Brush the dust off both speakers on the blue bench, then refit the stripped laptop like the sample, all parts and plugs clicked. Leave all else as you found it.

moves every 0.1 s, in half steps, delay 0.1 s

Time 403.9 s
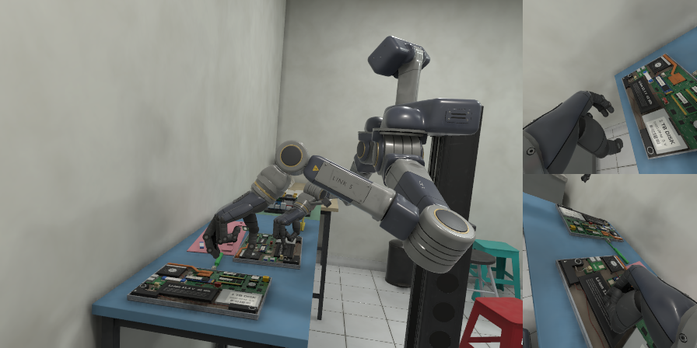C506 R526598545491598481414483452000t521544580i518545623m506543574r490540566l478539559e599560630 L488567433500600500600500502052t515487624i524420625m507420625r490460566l478461560e580544403

R506538504i499503501
R506522504
R506504504i499504501
R504482503
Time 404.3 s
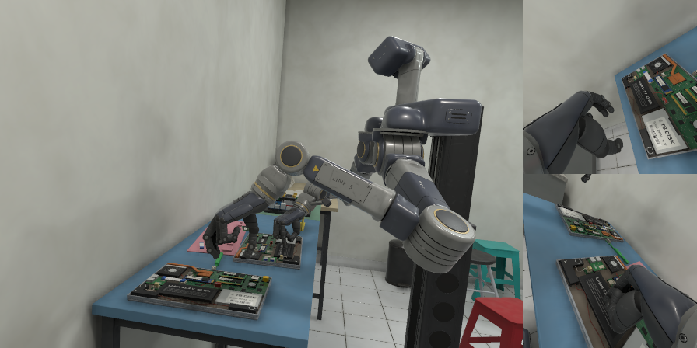C506 R526597545492598482414484452000t521544580i517547624m506543574r490540566l478539559e599560630 L488567433500600500600500502052t515487624i524420625m507420625r490460566l478461560e580545403

R495466503i499504501
R466470508i500500501
R435488513i500499500
R420498516
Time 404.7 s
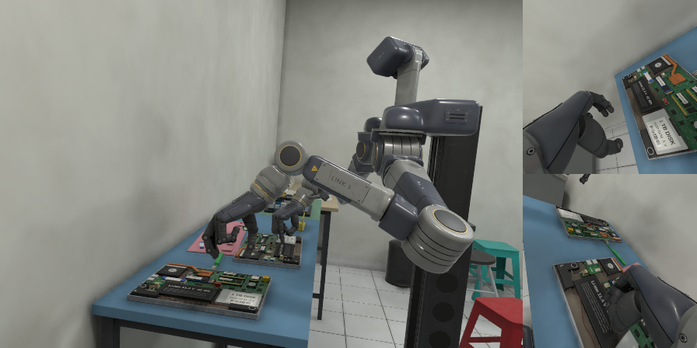C506 R523593546494598483413486452000t521544580i517550625m506543574r490540566l478539559e594559631 L488567433500600500600500502052t515487624i524420625m507420625r490460566l478461560e580545403

R427502515i500498499
R458512510i500499500
R488522504i500499500
R503526501
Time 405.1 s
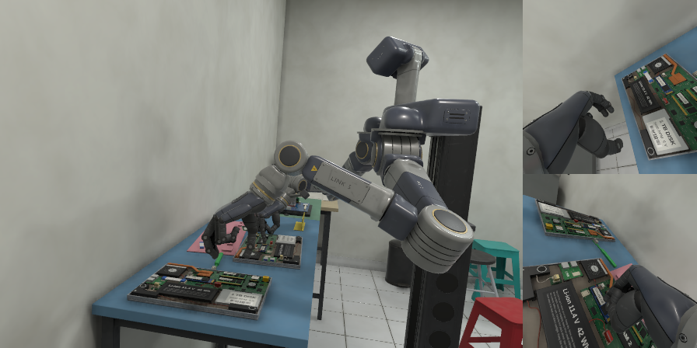C506 R508594548494598483413487452000t521544580i517548624m506543574r490540566l478539559e584557630 L488567433500600500600500502052t515487624i524420625m507420625r490460566l478461560e580545403

R505524502
R503522501e505502497
R503528501i500501500e504502498
R504534503
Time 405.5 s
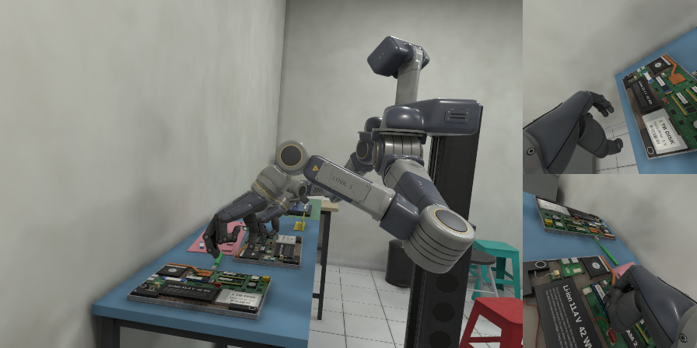C506 R508597548492598482414484452000t521544580i518546624m506543574r490540566l478539559e586558629 L488567433500600500600500502052t515487624i524420625m507420625r490460566l478461560e580544403

R505540502i500502501
hold
R506536504
R506522504i499504501
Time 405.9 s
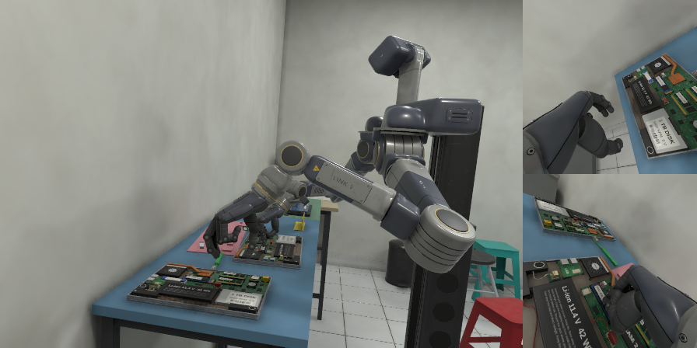C506 R508597548491598481414483452000t521544580i518544623m506543574r490540566l478539559e586558629 L488567433500600500600500502052t515487624i524420625m507420625r490460566l478461560e580544403

R506502504i499504501
R505482502i499505501
R497464504i499504501
R465464511i500501501
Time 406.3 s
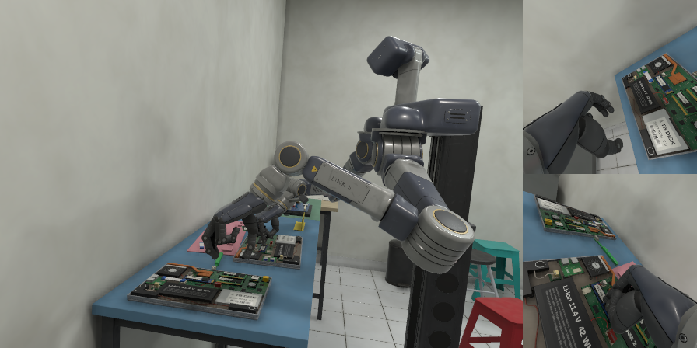C506 R508595549494598483413486452000t521544580i517546624m506543574r490540566l478539559e584557630 L487567433500600500600500502052t515487624i524420625m507420625r490460566l478461560e580544403

R436476515
R450494512i500501500
R482506505
R501508502
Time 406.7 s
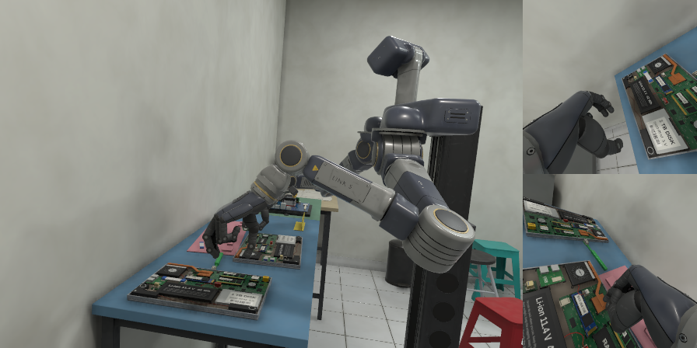C506 R498592551494598483413486452000t521544580i518547624m506543574r490540566l478539559e577553630 L488567433500600500600500502052t515487624i524420625m507420625r490460566l478461560e580544403

hold
hold
hold
hold
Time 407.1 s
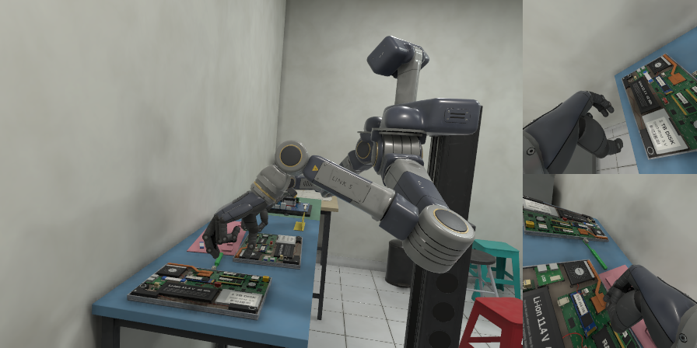C506 R498592551494598483413486452000t521544580i517548624m506543574r490540566l478539559e577554630 L488567433500600500600500502052t515487624i524420625m507420625r490460566l478461560e580544403

hold
R503512501e498500501
R503524501e502504499
R503524501
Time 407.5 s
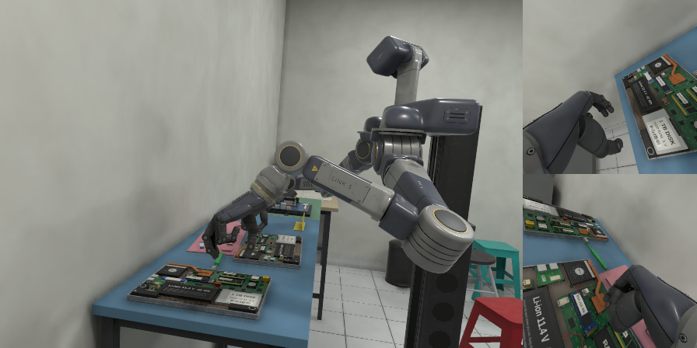C506 R498594551494598483413486452000t521544580i517548624m506543574r490540566l478539559e577554630 L488567433500600500600500502052t515487624i524420625m507420625r490460566l478461560e580545403

R503522501
R503524501i499503501
R504532503501500497500
R505538502
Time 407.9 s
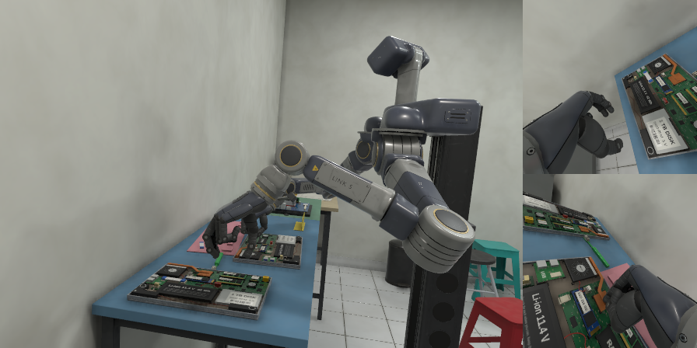C506 R498596550492598482414484452000t521544580i518546623m506543574r490540566l478539559e578555629 L488567433500600500600500502052t515487624i524420625m507420625r490460566l478461560e580544403

R505542502
Ri499505502
R508540503
R508524503i499505502
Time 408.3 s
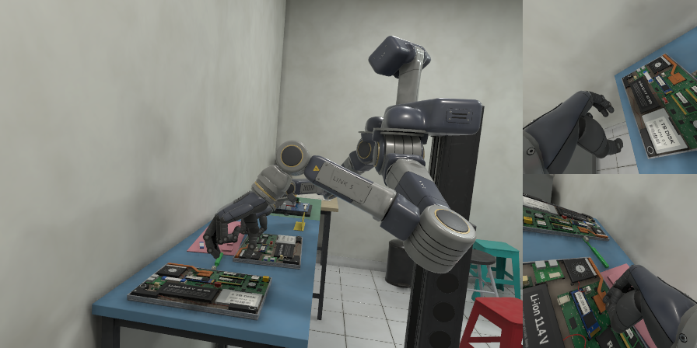C506 R497597550491598481414483453000t521544580i518544623m506543574r490540566l478539559e579556629 L488567433500600500600500502052t515487624i524420625m507420625r490460566l478461560e580545403

R508506503i499506502
R505488502
R504472496
R520466463i500499500
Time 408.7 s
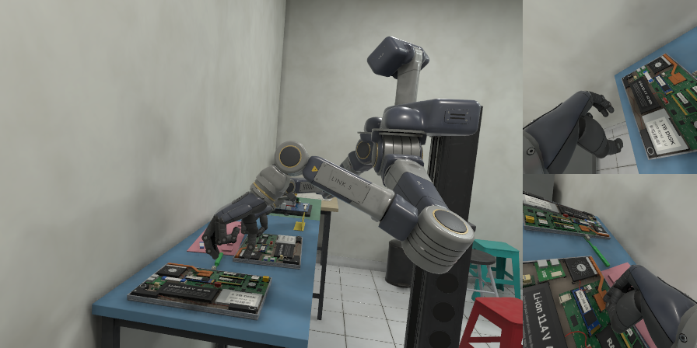C506 R498596551494598482413486452000t521544580i517549625m506543574r490540566l478539559e578555629 L488567433500600500600500502052t515487624i524420625m507420625r490460566l478461560e580545403

R531476437e474508480
R525494452
R509506482
R502508499
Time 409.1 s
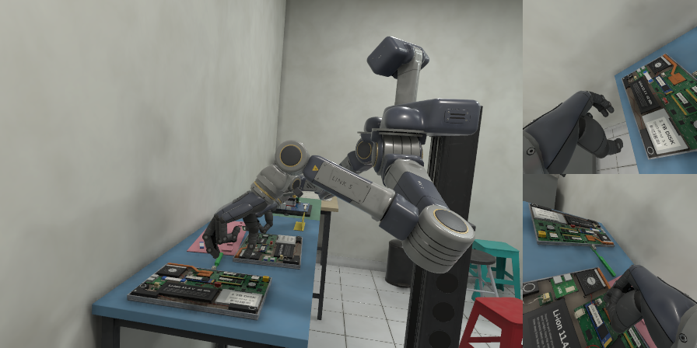C506 R502591542494598483413486452000t521544580i517548625m506543574r490540566l478539559e574556626 L488567433500600500600500502052t515487624i524420625m507420625r490460566l478461560e580544403

hold
R502502504
hold
hold
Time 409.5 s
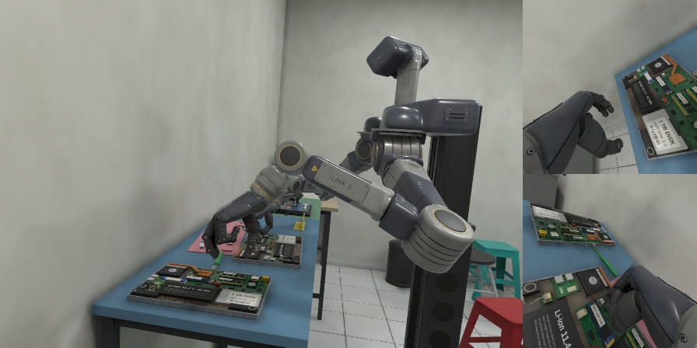C506 R502593541494598482413486452000t521544580i517548625m506543574r490540566l478539559e574557626 L488567433500600500600500502052t515487624i524420625m507420625r490460566l478461560e580545403

hold
R503508501
R503516501
R501520502
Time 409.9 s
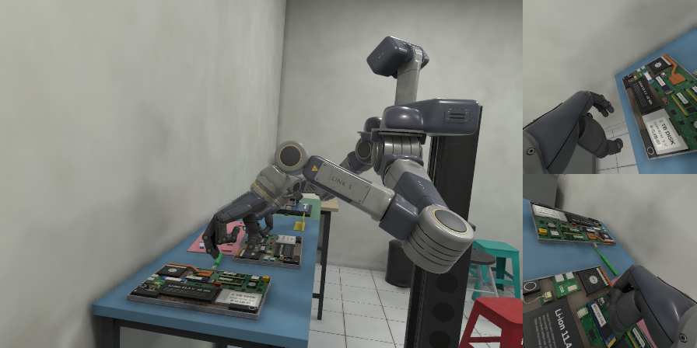C506 R502594541494598483413486452000t521544580i517548625m506543574r490540566l478539559e575557626 L488567433500600500600500502052t515487624i524420625m507420625r490460566l478461560e580545403

R503520501
R503522501
R504530500
R504536503
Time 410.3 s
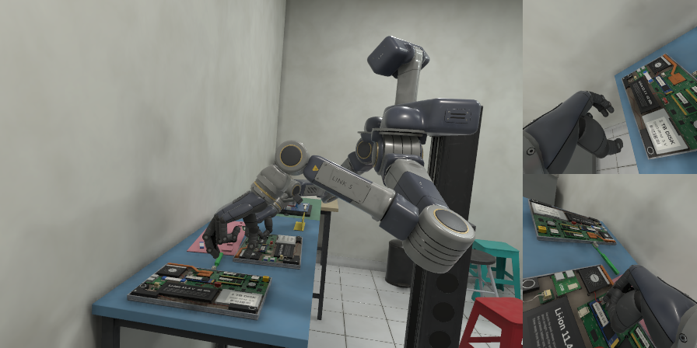C506 R502596541493598481414484452000t521544580i517547624m506543574r490540566l478539559e576558625 L488567433500600500600500502052t515487624i524420625m507420625r490460566l478461560e580544403

R505540502
Ri500502501
Ri499503501
R506522504
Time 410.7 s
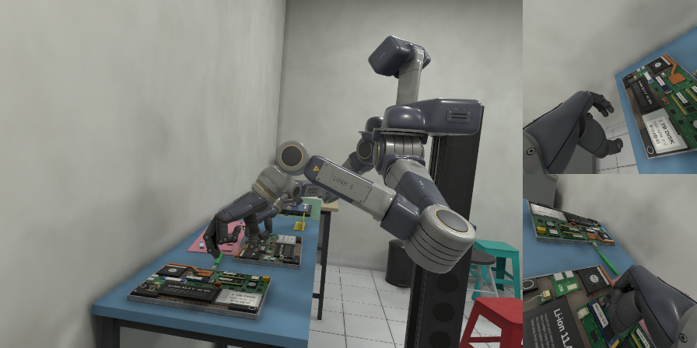C506 R502596541491598480414483453000t521544580i518546624m506543574r490540566l478539559e577559625 L488567433500600500600500502052t515487624i524420625m507420625r490460566l478461560e580545403

R505504502
R503488501i500503501e486488503
R503476496e483484502
R495476473i500501500e469492487
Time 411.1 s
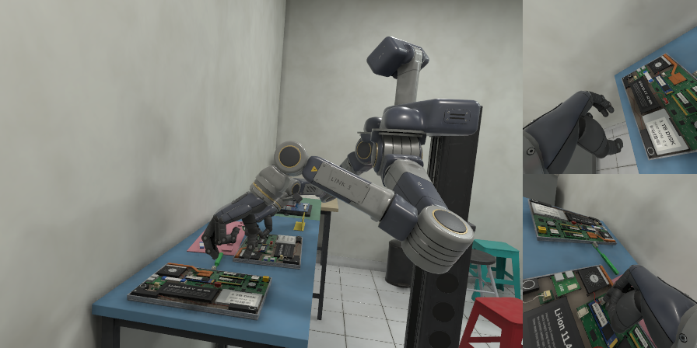C506 R502595541494598482413486452000t521544580i517549625m506543574r490540566l478539559e575558625 L488567433500600500600500502052t515487624i524420625m507420625r490460566l478461560e580545403

R487488448i500499500e452502468
R483498439i500499500e448506459
R482502446e456504462
R489514470e478506475
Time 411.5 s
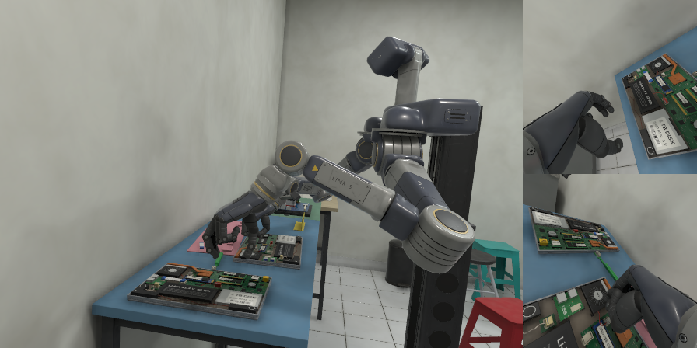C506 R498593529495598483413487452000t521544580i517548625m506543574r490540566l478539559e564558618 L488567433500600500600500502052t515487624i524420625m507420625r490460566l478461560e580545403

R500524491
R504526503
R504524503
R503522501
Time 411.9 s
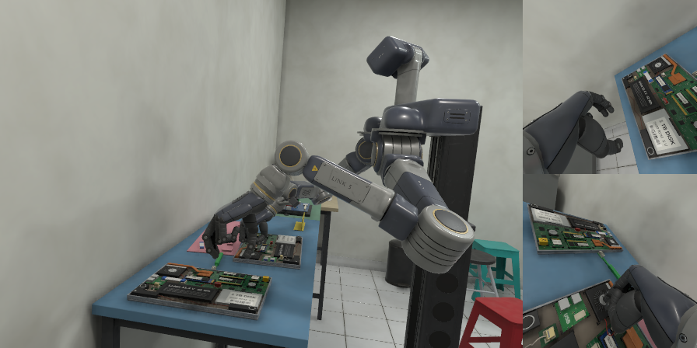C506 R498597528494598482413486452000t521544580i518547624m506543574r490540566l478539559e565559616 L488567433500600500600500502052t515487624i524420625m507420625r490460566l478461560e580544403

R503530501502500499500
R504536503
R505540502i499502501
R505540502
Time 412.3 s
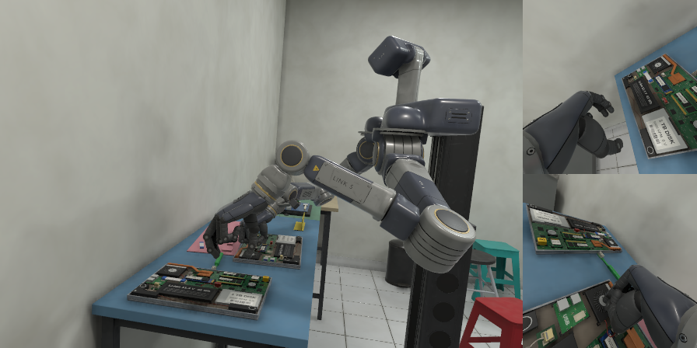C506 R497598528492598481414484452000t521544580i518545623m506543574r490540566l478539559e566561616 L488567433500600500600500502052t515487624i524420625m507420625r490460566l478461560e580544403

R506538504i499503501
R508522503i499506502
R508502503
R505482502i499506502e486486503
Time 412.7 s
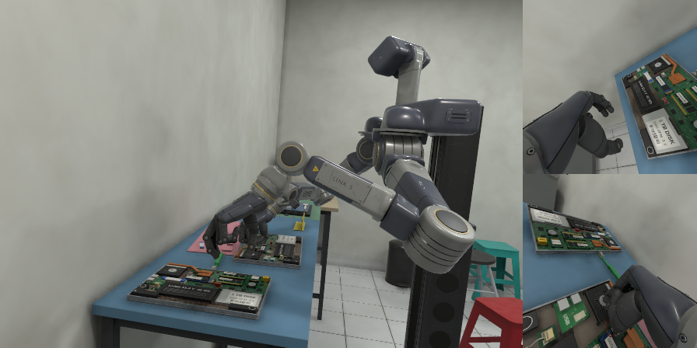C506 R498597528493598482413485452000t521544580i517547624m506543574r490540566l478539559e566561616 L488567433500600500600500502052t515487624i524420625m507420625r490460566l478461560e580545403

R508466498i499504501e485482505
R536470491i500499500e504498503
R566486485e522516500
R575496480i500497499e530524496
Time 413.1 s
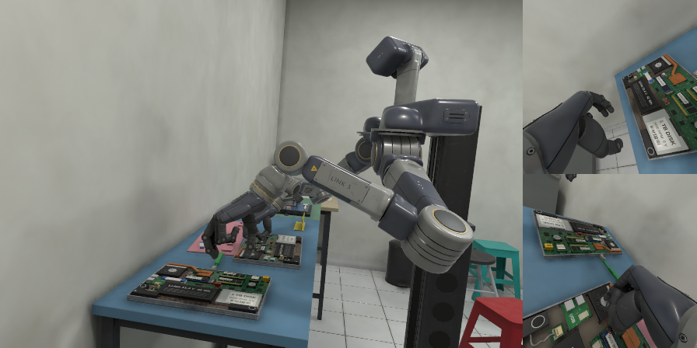C506 R503593526494598483413486452000t521544580i517550625m506543574r490540566l478539559e565559617 L488567433500600500600500502052t515487624i524420625m507420625r490460566l478461560e580545403

R567502482e526524494
R539520489i500499500e522518495
R514536497e519514497
R503534501
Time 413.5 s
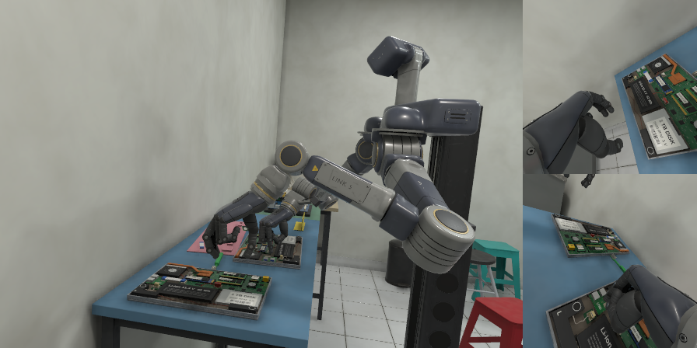C506 R514596523494598483413486452000t521544580i517548625m506543574r490540566l478539559e572565616 L488567433500600500600500502052t515487624i524420625m507420625r490460566l478461560e580544403

R503526501
R502522504
R504530503
R504536503
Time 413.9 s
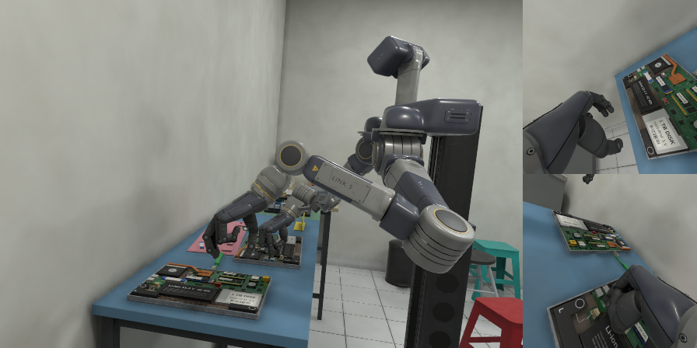C506 R514599523492598481414484452000t521544580i518546624m506543574r490540566l478539559e574566616 L488567433500600500600500502052t515487624i524420625m507420625r490460566l478461560e580544403

R504540503
hold
R504538504
R504522504
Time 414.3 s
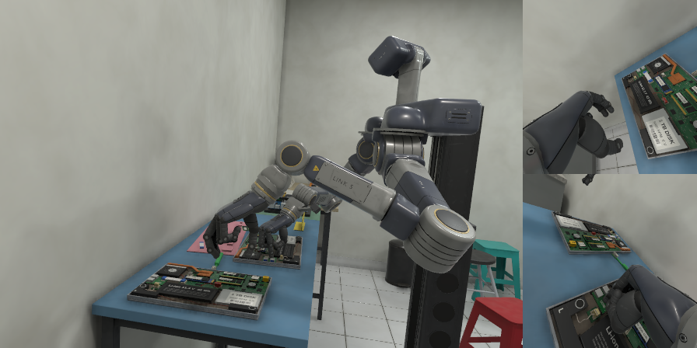C506 R513599523492598481414483452000t521544580i518545624m506543574r490540566l478539559e574566616 L488567433500600500600500502052t515487624i524420625m507420625r490460566l478461560e580545403

R504502504i499504501
R502476504i499504501
R508454503e479482504
R539456507i500502501e504490512
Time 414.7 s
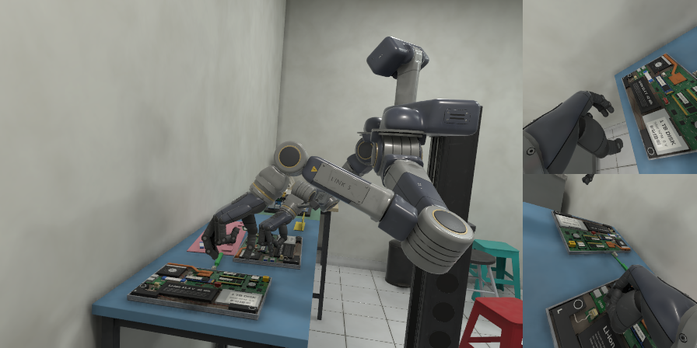C506 R514596523494598483413486452000t521544580i517547624m506543574r490540566l478539559e572566615 L487567433500600500600500502052t515487624i524420625m507420625r490460566l478461560e580545403

R563474513e530502516
R547494510i500501500e528506511
R518506504e513502504
R503510501e503500501
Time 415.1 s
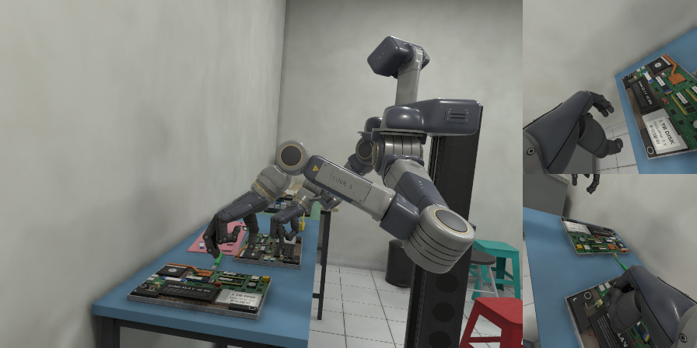C506 R523591525494598483413486452000t521544580i517548624m506543574r490540566l478539559e576565618 L488567433500600500600500502052t515487624i524420625m507420625r490460566l478461560e580545403

hold
R501502502
hold
hold
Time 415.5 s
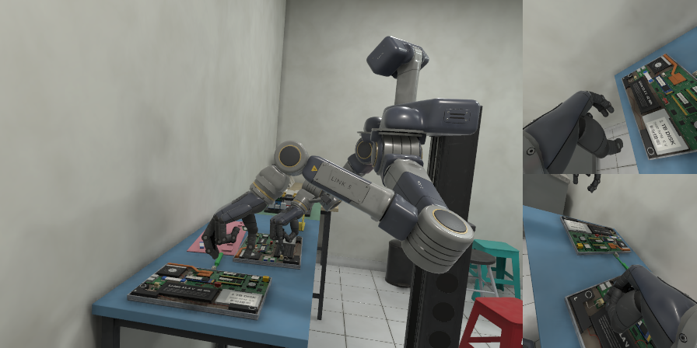C506 R523592525494598483413486452000t521544580i517548624m506543574r490540566l478539559e576565618 L488567433500600500600500502052t515487624i524420625m507420625r490460566l478461560e580544403

R504510503
R504520503
R503522501
R503522501
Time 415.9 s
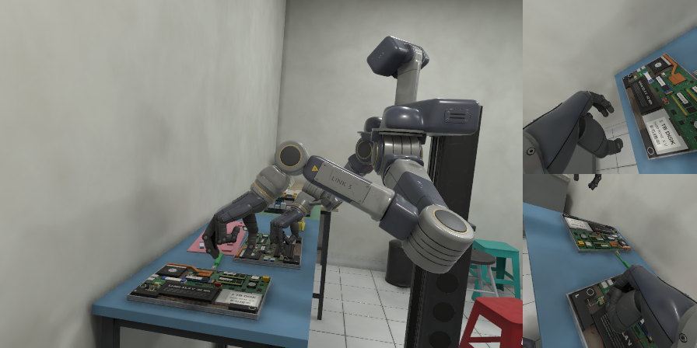C506 R523595525494598483413486452000t521544580i517548624m506543574r490540566l478539559e578566619 L488567433500600500600500502052t515487624i524420625m507420625r490460566l478461560e580544403

R504522503i499504501
R504532503i499504502
R504538503
R504542503i499505502
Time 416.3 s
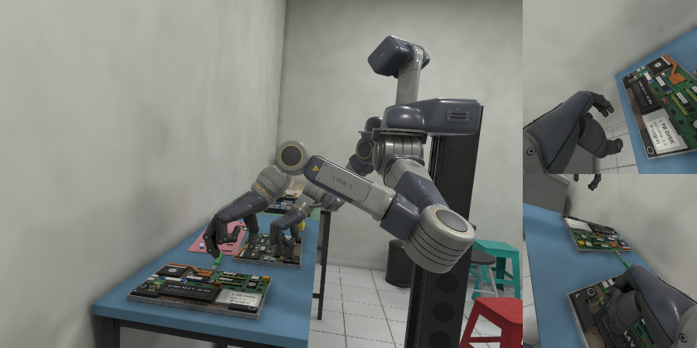C506 R523596525492598481414484452000t521544580i518546624m506543574r490540566l478539559e580566619 L488567433500600500600500502052t515487624i524420625m507420625r490460566l478461560e580544403

Ri500502501
R506540504i499503501
R506524504
R504504503i499504501
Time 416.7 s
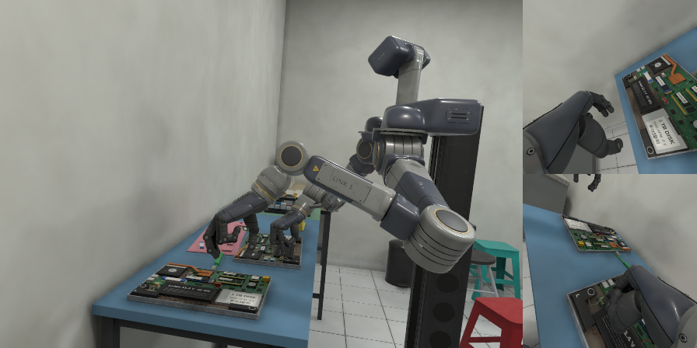C506 R523596525492598481414483452000t521544580i518546624m506543574r490540566l478539559e580566619 L488567433500600500600500502052t515487624i524420625m507420625r490460566l478461560e580545403

R501488502
R505474502i499503501
R529476495i500502501
R548490489
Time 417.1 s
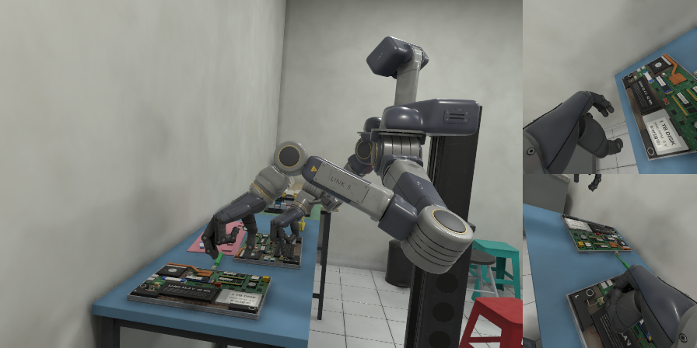C506 R524593525494598483413486452000t521544580i517547624m506543574r490540566l478539559e578566618 L488567433500600500600500502052t515487624i524420625m507420625r490460566l478461560e580545403

R554496486e516508496
R548500489e514506497
R529512495e513504500
R511524499e511502504
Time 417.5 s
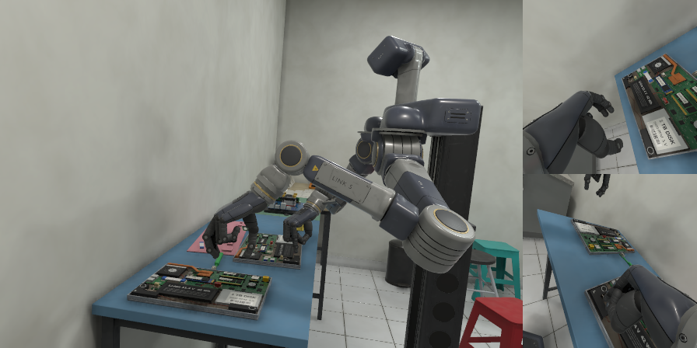C506 R534593523494598483413486452000t521544580i517548625m506543574r490540566l478539559e581568617 L488567433500600500600500502052t515487624i524420625m507420625r490460566l478461560e580544403

R503526501e509500504
R503524501e506500504
R503522501
R504532503
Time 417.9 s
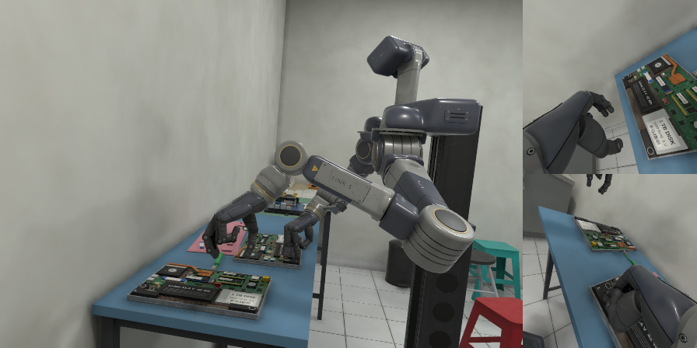C506 R534597522493598482413485452000t521544580i518547624m506543574r490540566l478539559e584568618 L488567433500600500600500502052t515487624i524420625m507420625r490460566l478461560e580544403

R504536503
R505542502
Ri499502501
R505540502
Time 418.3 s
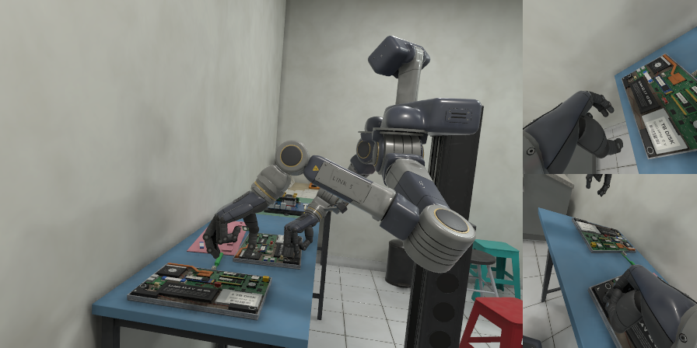C506 R534597522491598480414483452000t521544580i518546624m506543574r490540566l478539559e584568619 L488567433500600500600500502052t515487624i524420625m507420625r490460566l478461560e580544403

R504524503i499503501
R504504503
R503486501i499503501
R501468502
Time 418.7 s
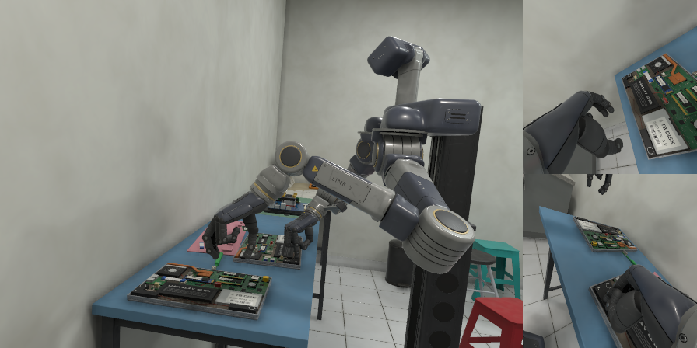C506 R534597523494598483413486452000t521544580i517548625m506543574r490540566l478539559e583568618 L488567433500600500600500502052t515487624i524420625m507420625r490460566l478461560e580545403

R504454503i500499500
R505454502
R503464501
R502476499
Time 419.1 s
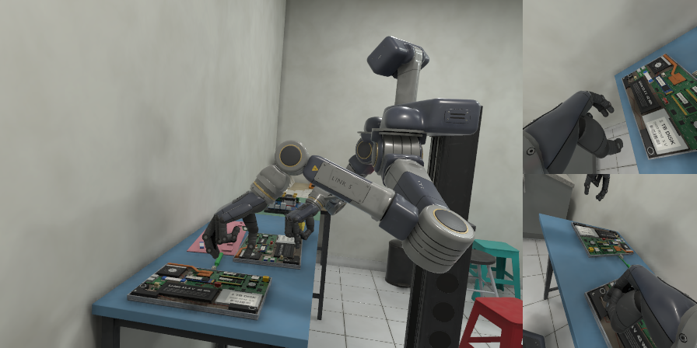C506 R534587523494598483413486452000t521544580i517548625m506543574r490540566l478539559e579569616 L488567433500600500600500502052t515487624i524420625m507420625r490460566l478461560e580544403

R503486501
hold
R501498502
hold
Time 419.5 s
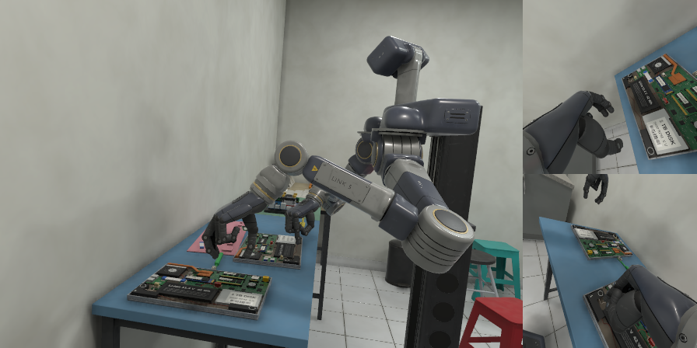C506 R534585523494598483413486452000t521544580i517548625m506543574r490540566l478539559e579569615 L488567433500600500600500502052t515487624i524420625m507420625r490460566l478461560e580544403

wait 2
Rt500500508i499508502
Rt498491529i497527504
Rt496467542i498545502
Rt495449533i499547497l501500500
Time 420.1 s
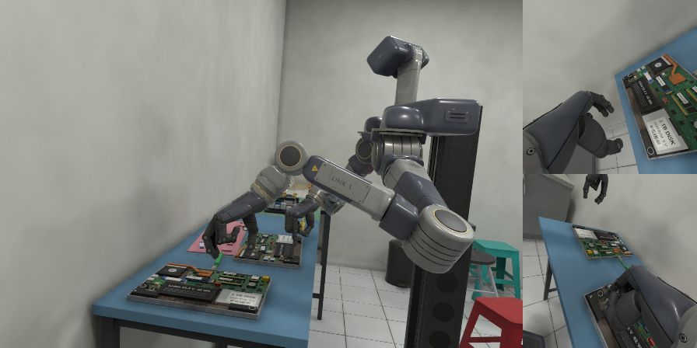C506 R534585523494598483413486452000t520541600i515565628m506543574r490540566l478539559e578569615 L488567433500600500600500502052t515487624i524420625m507420625r490460566l478461560e580544403

Rt497454515i501532495
Rt498472500
Rt499489498
hold
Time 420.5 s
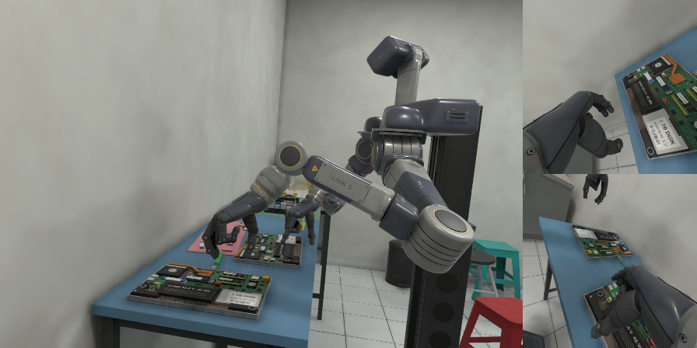C506 R534585523494598483413486452069t516490624i515605624m506543574r490540566l479539559e578569615 L488567433500600500600500502052t515487624i524420625m507420625r490460566l478461560e580544403

R497500504t500507501i500496501
R469504514502504499500t500511501i499489501
R437508525504508498500t500513501i499488501
R412510535505510497500t500511497i500487495e467480506
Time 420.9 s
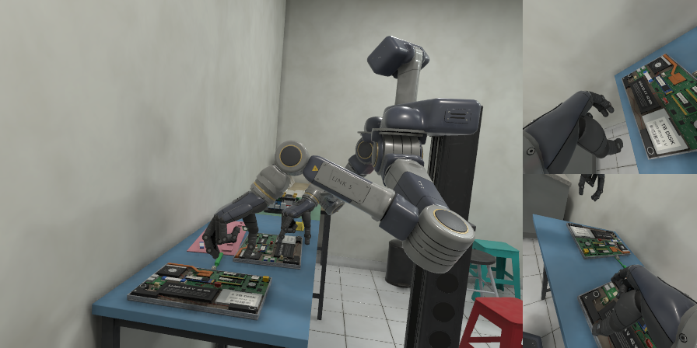C506 R527586525495599484412488454055t515499624i515595625m506543574r490540566l479539559e577568615 L488567433500600500600500502052t515487624i524420625m507420625r490460566l478461560e580544403

R399510540505512497500t500511491i500487488e459472507
R395512540505512497500t501513483i501487483e456472502
R394512542508512498500i501490487e454472498
R394510542508512498500t501511490i502490494e453470495
